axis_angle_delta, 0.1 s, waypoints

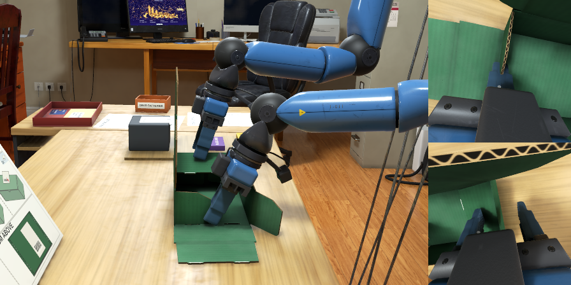R 502 -113 86, 29 0 -96, 1 -100 0, 60. L 484 116 20, 46 1 -89, 2 -100 0, 2. Base. Camera 542 1072 421, -6 -96 -26, -100 5 2

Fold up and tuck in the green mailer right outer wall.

right position: 1.5 0.4 -2.0; rotation: -0.01 -1.00 0.00 8.9
left position: 0.0 0.0 -0.8; rotation: -0.18 0.98 -0.02 1.8; gripper: 0.0
base: 0.0 0.0 0.0
